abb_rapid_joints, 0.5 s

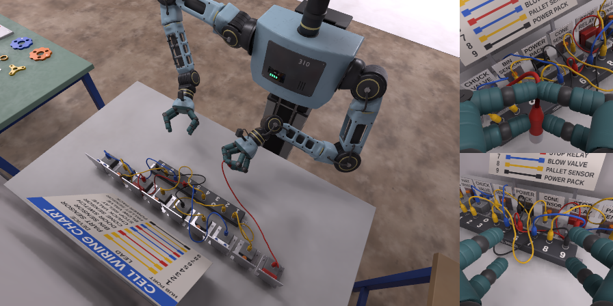R joints -8 107 -52 137 104 41 58, 395 -280 172, 85 39 -34, 42 -91 -1, 64, tips 19 -40 123, 19 40 123, -19 40 123, -19 -40 123. L joints 16 20 -66 124 -29 -70 126, 433 -46 178, 86 -31 -41, -45 -85 -30, 0, tips 19 5 108, 19 -5 107, -19 -12 107, -19 12 108. Torso joints 770. Base. Camera 814 151 930, -49 -24 -84, -52 85 6
T_ROB_R: MoveAbsJ [-7.9,107.3,-51.6,136.8,103.6,41.5,58.0], vmax, fine, tool0;
T_ROB_R: g_MoveTo 63.5;
T_ROB_R: Set_thumb [18.6,-40.0,123.4];
T_ROB_R: Set_index [18.6,39.7,123.5];
T_ROB_R: Set_middle [-18.6,39.9,123.3];
T_ROB_R: Set_ring [-18.6,-39.7,123.4];
T_ROB_L: MoveAbsJ [15.8,19.6,-66.2,124.0,-28.8,-69.6,125.8], vmax, fine, tool0;
T_ROB_L: g_MoveTo 0.0;
T_ROB_L: Set_thumb [18.6,5.3,107.6];
T_ROB_L: Set_index [18.6,-5.4,106.6];
T_ROB_L: Set_middle [-18.6,-12.0,107.2];
T_ROB_L: Set_ring [-18.6,12.2,107.6];
Set_torso [770.4];
Set_base [0.0,0.0,0.0];

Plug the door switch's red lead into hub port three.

T_ROB_R: MoveAbsJ [-7.9,107.4,-51.6,136.8,103.6,41.6,58.0], vmax, fine, tool0;
T_ROB_R: g_MoveTo 63.3;
T_ROB_R: Set_thumb [18.6,-39.5,123.5];
T_ROB_R: Set_middle [-18.6,40.4,123.2];
T_ROB_L: MoveAbsJ [29.3,33.9,-63.5,122.9,18.9,-49.3,101.0], vmax, fine, tool0;
T_ROB_L: Set_thumb [18.6,-3.0,100.3];
T_ROB_L: Set_index [18.6,7.6,96.3];
T_ROB_L: Set_middle [-18.6,2.7,96.1];
T_ROB_L: Set_ring [-18.6,-3.2,95.9];
Set_base [0.0,-0.1,0.0];
